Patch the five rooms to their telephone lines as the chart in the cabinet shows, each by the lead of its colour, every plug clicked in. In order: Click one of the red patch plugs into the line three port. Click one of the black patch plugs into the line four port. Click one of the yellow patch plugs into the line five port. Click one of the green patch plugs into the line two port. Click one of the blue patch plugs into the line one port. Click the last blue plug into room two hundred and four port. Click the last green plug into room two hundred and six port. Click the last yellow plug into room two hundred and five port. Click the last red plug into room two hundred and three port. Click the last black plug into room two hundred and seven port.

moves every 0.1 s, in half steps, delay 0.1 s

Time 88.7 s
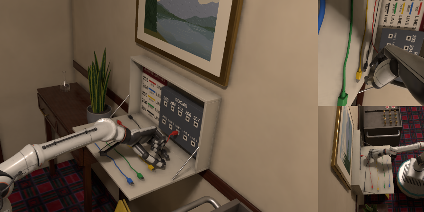C527 R517696521576556467539500592025t521534676i521599678m509562605r486557594l470556584e385667439

R501492516498536498500
R499494514498538498500
R499496516498538496500
R501496516496538496500
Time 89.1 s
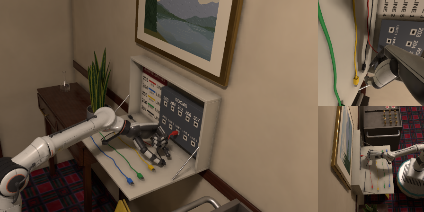C527 R516695524566556450560500580025t521534676i521599678m509562605r486557594l470556584e391667446

R501494514496536498500
R501496512496534500500
R501498510498530500500
R502500506498522498500
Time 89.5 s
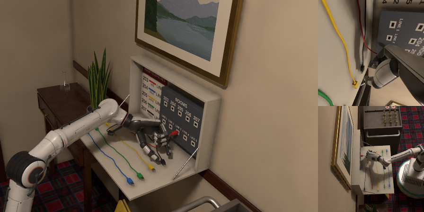C527 R516694526550554433581499559025t521534676i521599678m509562605r486557594l470556584e401672463

R500498502498512498500
R498498500498504500500
hold
hold
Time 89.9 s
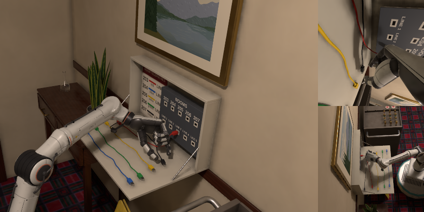C527 R516694527546554430584499555025t521534676i521599678m509562605r486557594l470556584e403673467

R500506498t500501500i500497500
R502512500498502500500t500504500i500495500
R504516500498504500500i500495500
R502516502t500504500i500495500
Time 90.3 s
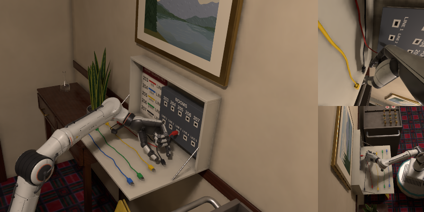C527 R516696527545553428584500554020t522537676i521595678m509562605r486557594l470556584e404674468

R502514500500504500500t500503500i500495500
R502514500t500503500i500495500
R502512500500502500500t499503500i500495500
R500508500t500504500i501494500
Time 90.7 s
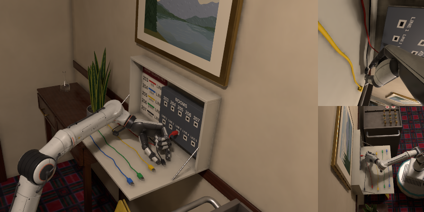C527 R517700528544553427586500552014t522540676i522589678m509562605r486557594l470556584e405675469

R500508500t500504500i501494500
R500506498t500504500i501494500
Rt500504500i500495500
Rt500504500i501494500
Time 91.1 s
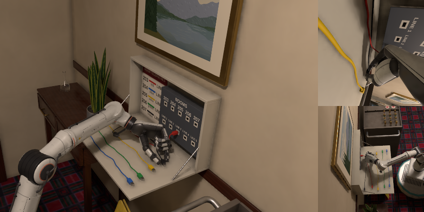C527 R517701528544553427586500552006t522545676i523583679m509562605r486557594l470556584e405675469

R498492498t500504500i501494500
R496482498500496500500t500499500i501498499
R496468498500494500500t501512497i502487496m500500498r500500498l500500499
R496462496500492500500t501522494i503478492m500499495r500500496l500500496
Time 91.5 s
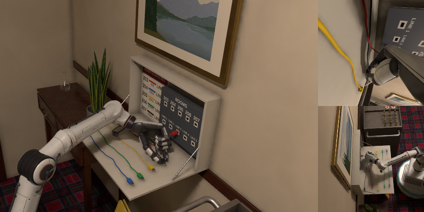C527 R517699528545553428585500553004t521546677i523580679m509562605r486557594l470556584e405674469

R498468496500492500500t501519495i502482494r500500496l501500496
R498474496t502519494i503482493m500500495r500500496l501501496
R498484498500498500500t503518495i503483494m500500495r500500496l501501496
Rt503516495i503485494r500500496
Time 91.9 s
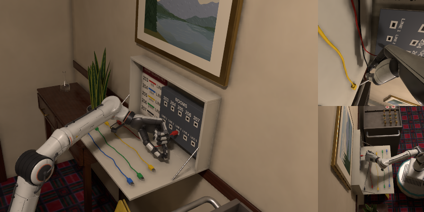C527 R517693528548553430582500557001t520547677i523578678m509562599r486557589l470556580e404673467

Rm500500496r500501496l500501497
Rt502516495m500500496r500501496l500501497
R498496496
R496484496i502485495m500500496r499501496l500501497
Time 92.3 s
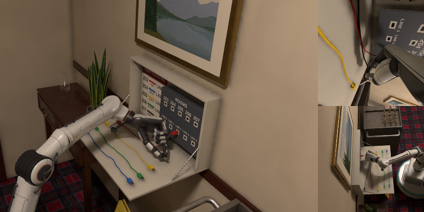C527 R517693528548552430582500557001t520547677i524578678m509562594r486558584l470558576e404673467

R490468493500498500500
R488460493502490500500m500501497r499502498l500501498
R489460491502482500500
R493470491500474500500t503517495i502483494m500502498r500502499l500501499
